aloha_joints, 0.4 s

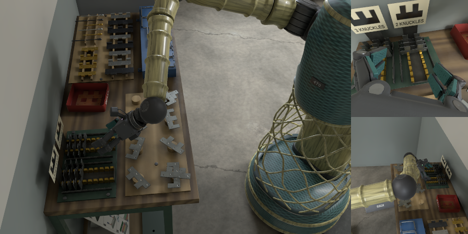R joints 113 36 53 95 -126 -73 -52, 940 -301 74, 61 -48 -64, -75 -60 -27, 106. Torso joints 559. Camera 1198 470 1038, -40 -54 -74, -80 60 -1
[1.964, 0.629, 0.924, 1.655, -2.201, -1.276, -0.911, 0.95, 0.559]

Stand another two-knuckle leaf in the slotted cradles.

[1.917, 0.635, 1.137, 1.680, -1.830, -1.359, -0.531, 0.95, 0.559]
